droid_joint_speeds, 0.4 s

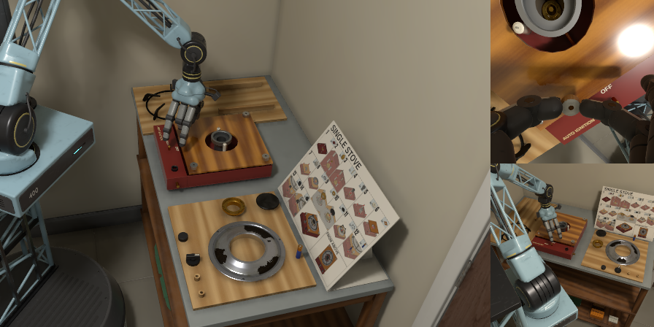R joints -98 43 -51 113 39 49 118, 361 488 119, 0 -11 -99, -3 -99 11, 19, tips 0 -24 157, 30 95 176, 0 19 160, -30 95 176. Torso joints 483. Base. Camera 999 -851 1247, -23 72 -65, 93 37 8

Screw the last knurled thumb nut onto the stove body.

[-0.07, -0.05, 0.27, -0.07, -0.14, -0.05, 0.68, 0.97, 0.000, 0.000, 0.000, 0.000, 0.000, 0.000, 0.000, 0.000, 0.000, 0.000, 0.000, 0.000, -0.001, 0.000, 0.000, 0.000]
